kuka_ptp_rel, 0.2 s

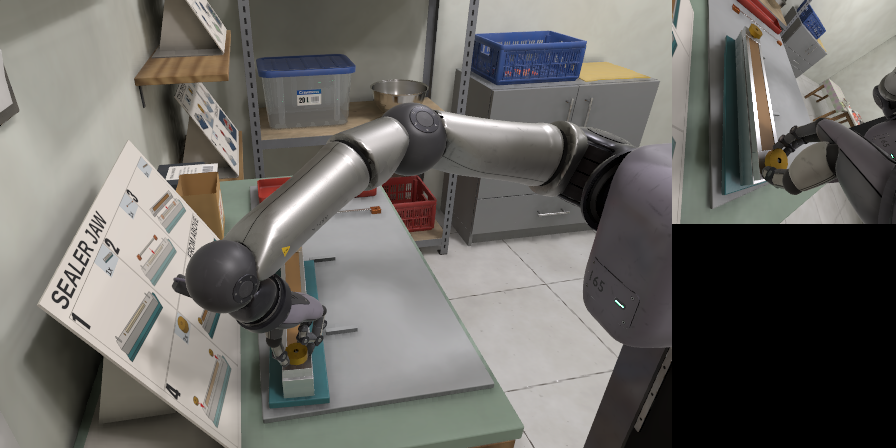R joints 107 2 55 54 126 111 2, 510 -47 87, 0 2 -100, -77 -64 -1, 22, tips 14 22 104, 20 56 105, 6 57 105, -9 36 47. Torso joints 706. Base. Camera 525 413 544, -13 -85 -51, -99 16 -1

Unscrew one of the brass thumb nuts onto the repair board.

PTP_REL {A1 6.33, A2 1.68, A3 -2.59, A4 14.42, A5 -8.54, A6 -8.94, A7 -15.95}
GRIP(6.2)
SET_thumb({thumb_x 0.1, thumb_y 2.1, thumb_z -1.0})
SET_index({index_x 0.7, index_y -1.6, index_z -0.1})
SET_middle({middle_x 0.3, middle_y -1.2, middle_z -0.9})
